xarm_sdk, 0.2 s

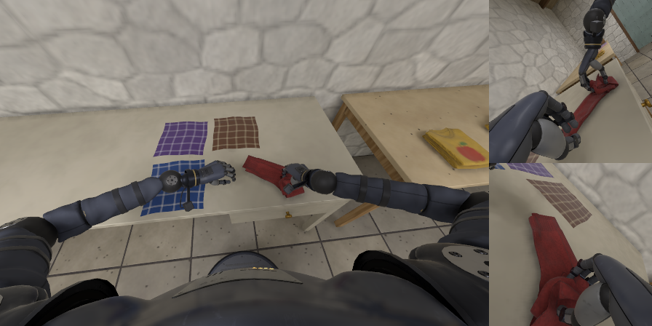R 441 -225 833, 5 1 -100, 98 21 5, 41, tips 15 21 124, 21 77 125, 4 77 125, -13 73 122, -28 75 109. L 446 23 878, 17 -50 -85, -29 80 -53, 8, tips 15 -35 124, 21 -58 125, 4 -58 125, -12 -59 122, -28 -61 109. Base. Head -5 55. Camera 122 -6 1454, 57 -5 -82, -9 -100 0
right.set_servo_cartesian([441.4, -224.7, 833.1, 177.3, 0.2, 102.0])
right.set_gripper_position(363)
right.move_thumb(15.1, 21.3, 124.2)
right.move_index(20.8, 77.3, 124.7)
right.move_middle(4.3, 77.3, 124.6)
right.move_ring(-12.5, 72.8, 121.6)
right.move_little(-28.0, 75.4, 109.5)
left.set_servo_cartesian([445.6, 22.9, 878.0, -148.0, -0.3, -160.3])
left.set_gripper_position(70)
left.move_thumb(14.9, -35.3, 124.0)
left.move_index(20.8, -58.1, 125.2)
left.move_middle(3.8, -58.3, 124.9)
left.move_ring(-12.3, -58.7, 121.6)
left.move_little(-27.8, -61.1, 109.2)
base.move(0.0, 0.0, 0.0)
head.move(-5.0, 55.0)

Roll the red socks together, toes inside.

right.set_servo_cartesian([443.5, -224.7, 830.9, 175.5, 0.0, 102.0])
right.set_gripper_position(417)
right.move_thumb(15.1, 17.0, 124.2)
right.move_index(20.5, 79.4, 124.7)
right.move_middle(4.9, 79.4, 124.6)
right.move_ring(-12.5, 76.9, 121.6)
right.move_little(-27.4, 78.6, 109.5)
left.move_thumb(14.8, -35.3, 124.0)
left.move_middle(3.8, -58.4, 125.1)
left.move_little(-27.8, -61.1, 109.3)
